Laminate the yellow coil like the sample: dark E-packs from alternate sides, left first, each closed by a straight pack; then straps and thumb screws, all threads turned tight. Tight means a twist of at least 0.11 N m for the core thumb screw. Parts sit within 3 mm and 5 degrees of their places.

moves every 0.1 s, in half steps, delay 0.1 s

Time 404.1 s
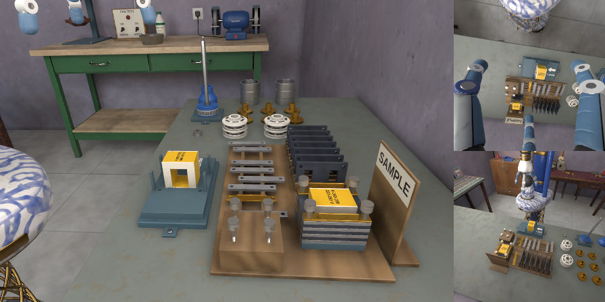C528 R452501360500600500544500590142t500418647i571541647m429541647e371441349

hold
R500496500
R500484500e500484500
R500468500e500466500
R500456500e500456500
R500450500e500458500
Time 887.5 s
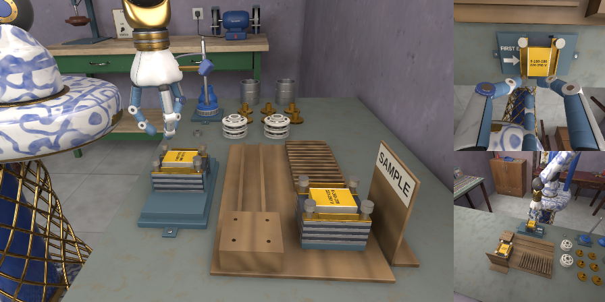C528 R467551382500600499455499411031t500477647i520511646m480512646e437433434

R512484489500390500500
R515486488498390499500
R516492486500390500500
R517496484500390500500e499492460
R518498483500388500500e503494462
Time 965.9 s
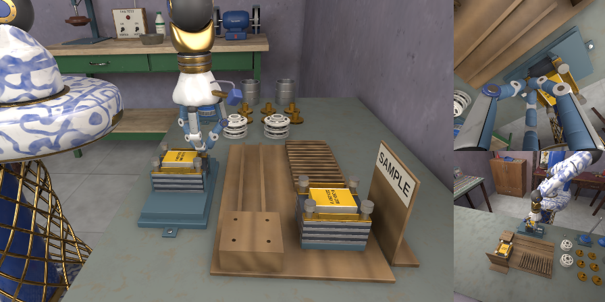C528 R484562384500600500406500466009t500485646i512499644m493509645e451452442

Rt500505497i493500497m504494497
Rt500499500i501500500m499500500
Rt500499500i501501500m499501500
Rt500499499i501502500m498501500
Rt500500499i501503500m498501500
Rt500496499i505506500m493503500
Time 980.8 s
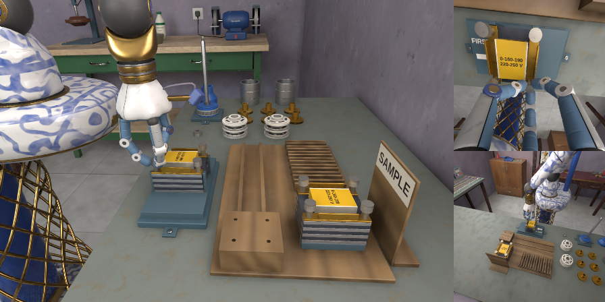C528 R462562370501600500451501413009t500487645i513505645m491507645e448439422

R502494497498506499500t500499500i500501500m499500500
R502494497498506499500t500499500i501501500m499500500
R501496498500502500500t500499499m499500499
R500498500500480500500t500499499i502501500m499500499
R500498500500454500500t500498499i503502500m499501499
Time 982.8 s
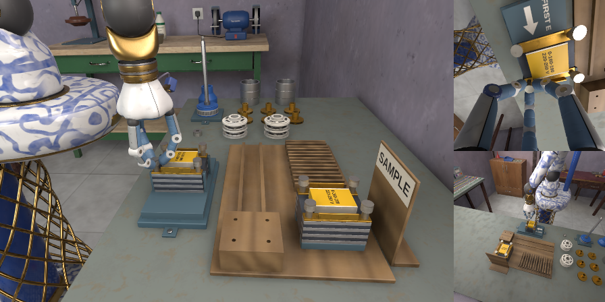C528 R463562369500600500565500424010t500487646i512507646m489506645e443432411

R501498498500502500500m519489487
Rt500520488i476487482m522487484
Rt500522486i473485479m524486481
R500498500500504500500t500525484i470484476m527484478
R500498500500526500500
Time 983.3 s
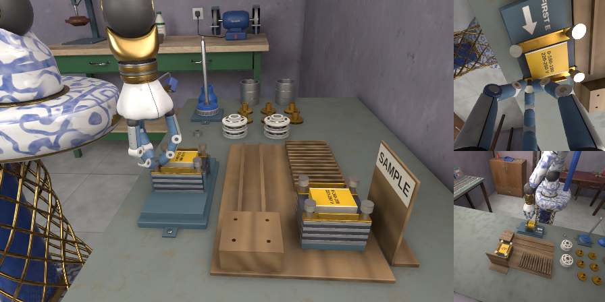C528 R463562369500600500563500422009t500487646i511506646m490506645e443432411

R501498498500552500500t500524485e509508520
R501498498500562500500t500522487i472486479m523485482
R501498498500558500500t500524485i469486476m524482479
R501498498500536500500i467488476m523481480
R501498498500514500500m522479480
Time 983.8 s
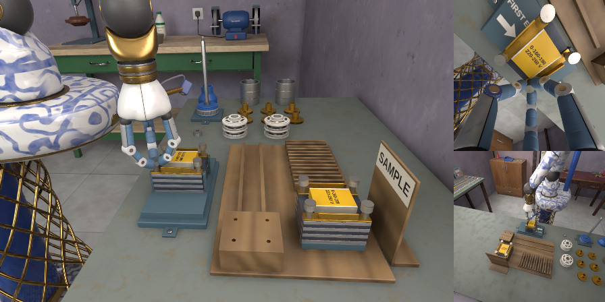C528 R462562369500600501522501402009t500487646i514502645m493509644e445434415

Ri467490476m521478480
hold
R501498498498504499500
R501498498498522499500t501524485i466491476m520477480
R501498498500542500500e507510519
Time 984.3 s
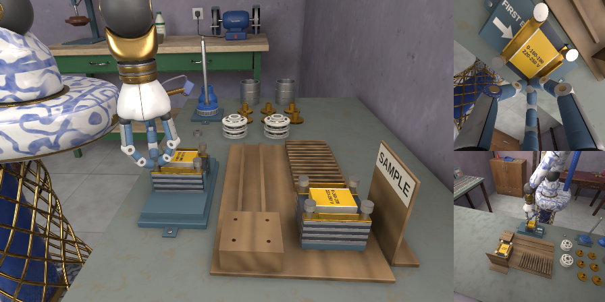C528 R462562369501600500514500401009t500487646i513503645m493509644e445434415

R501498498500552500500t501524485m520476480
R501498498500550500500t501524485i465492476m519475480
R501498498500532500500
Rt501525484i466495476m518473479
Rt501525484i467497477m519472478
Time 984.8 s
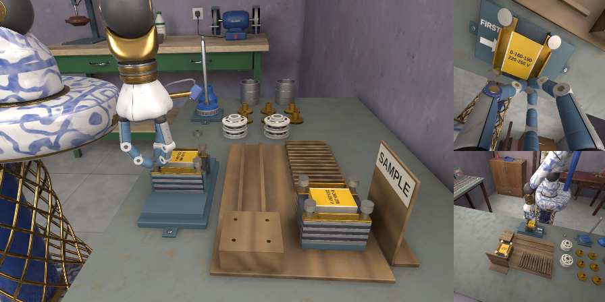C528 R463562369501600501481501402009t500487646i512500645m493510645e447436419

Rt501525484m518471478
Rt501519489i473495482m517478483
R498494499500502500500t500507497i491499496m506493496
R498492499500504500500t500499500i501500500m499500500
R498494499500506500500t500499500i501501500m499500500
R498496499500502500500t500499500i501501500m498500500
R498498499500480500500t500499499i501502499
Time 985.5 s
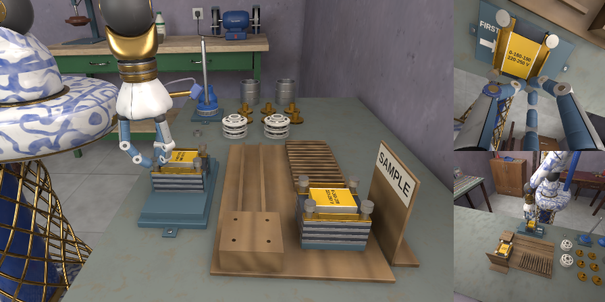C528 R463561369501600500478501402013t500485647i514501645m492512645e447436419

R498498499500458500500t500497499i502503499m497501500
R498498499500442500500t500497499
R500500500500430500500e492488483
R500500500500426500500t500500499
R502500501500428500500t500500501i501503501m497499500
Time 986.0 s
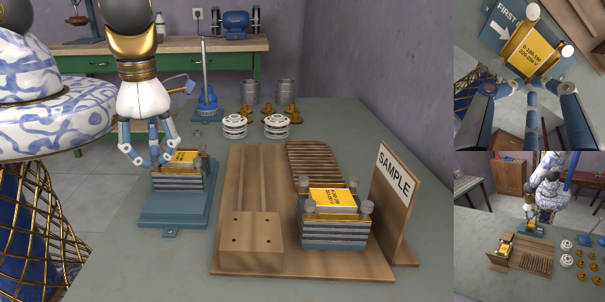C528 R462561369500600500527500404019t500481646i516504645m489513645e444433414

R500500500501436498500t500499501i501504502m496498501
R500500500501448498500t500500501i499505502m498496501
R500500500500470500500t500504500i496502501m500496501
Rm502497501
R500502500t500504500i496498500m503497500
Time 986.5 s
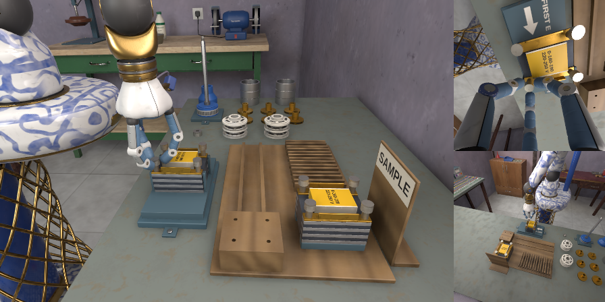C528 R463561369500600501566500425019t500482646i516508647m486509646e442431410

R500502500500502500500t500502499i496498498m504497498
R502502497500504500500t500513493i483490489m517490489
R503500495t500519488i476486482m524486482
R504500493500504500500t500518490i478488485m521488485
R504498493498506499500t500521488i475486482m524487483
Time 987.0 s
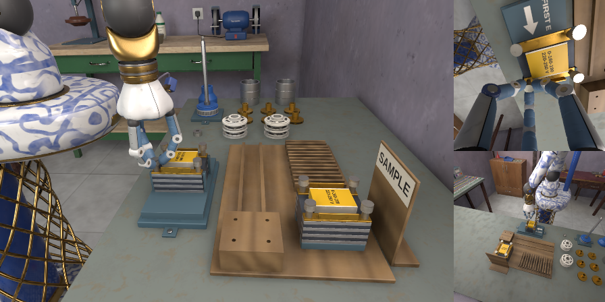C528 R463562369500600501565501424010t500486645i511506645m490506645e443432410

Rt500525484i471485477m527485478
Rt500528481i468483473m530483474
Ri468484473
Ri468484474m529484475
R504498493500504500500t500527482
R504498493500526500500
R503498492498552499500e509510520
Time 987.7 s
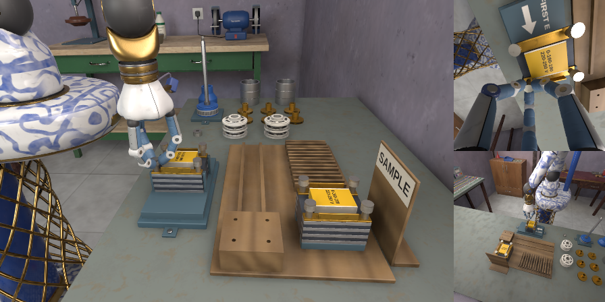C528 R463562369499600501561501421009t500486645i512505645m491505644e444433411

R501498494498564499500e511512524
R501498494498560499500t500528482i466486473m526482476
R504498493498538499500m524481477
Ri464488473m521480479
hold
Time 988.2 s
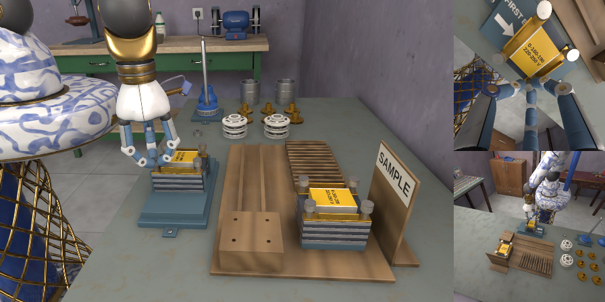C528 R462562369500600501523501403009t500485645i514502645m495507644e446434414

Rt501527483i465490475m520479480
R504498493500506500500
R501498494500524500500t501526483i467491476m519478480
R501498494498544499500t501526484i467492477m518478481
R501498494498552499500t501525484m517478481
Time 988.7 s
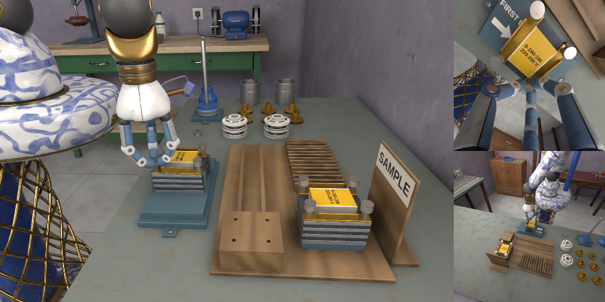C528 R462562369500600501514501401009t500485646i513502645m494507644e446435415

R500498493498550499500t501525484i467494478m516477482
R500498493497532501500t501525484i467496478m515476482
hold
R503498492t501525484i466497478m514475482
Rt501525484i465498478m514474482
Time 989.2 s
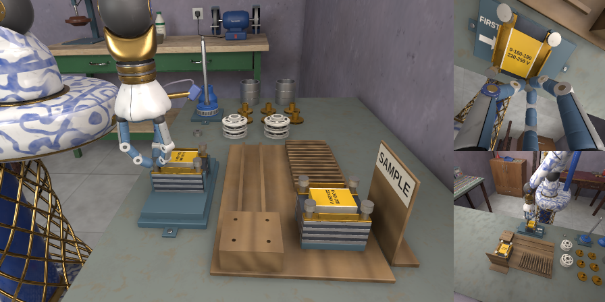C528 R462562369500600500482500402009t500485646i514500645m495508644e447436418

Rt501520489i472495483m513481486
Rt500507497i491498496m505494497
Rt500499500i501500500m500501500
Ri501501500m499501500
Rt500500499i501503500m498501500
